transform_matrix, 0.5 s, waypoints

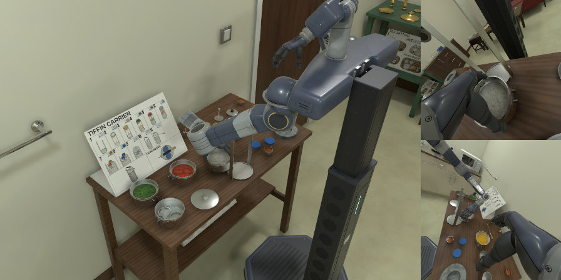R 376 -288 369, -5 31 -95, 50 83 25, 96, tips 15 -12 123, 21 106 124, 4 106 125, -13 107 122, -28 104 102. L 426 119 46, -9 -2 -100, 78 62 -9, 96, tips 17 14 122, 21 -112 120, 3 -111 124, -13 -108 121, -28 -103 103. Base. Camera -496 1176 1255, 53 -58 -62, -74 -68 0
right matrix: -0.867 0.497 -0.045 0.376 0.461 0.833 0.307 -0.288 0.190 0.245 -0.951 0.369; gripper: 0.096; thumb: 0.015 -0.012 0.123; index: 0.021 0.106 0.124; middle: 0.004 0.106 0.125; ring: -0.013 0.107 0.122; little: -0.028 0.104 0.102
left matrix: -0.623 0.776 -0.094 0.426 0.781 0.624 -0.023 0.119 0.041 -0.088 -0.995 0.046; gripper: 0.096; thumb: 0.017 0.014 0.122; index: 0.021 -0.112 0.120; middle: 0.003 -0.111 0.124; ring: -0.013 -0.108 0.121; little: -0.028 -0.103 0.103
base: 0.000 0.000 0.000

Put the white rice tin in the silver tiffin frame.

right matrix: -0.866 0.498 -0.044 0.376 0.463 0.831 0.308 -0.287 0.190 0.246 -0.950 0.369
left matrix: -0.856 0.512 -0.076 0.426 0.515 0.856 -0.042 0.119 0.044 -0.076 -0.996 0.101; thumb: 0.012 -0.005 0.125; index: 0.020 -0.099 0.124; middle: 0.004 -0.097 0.126; ring: -0.012 -0.100 0.123
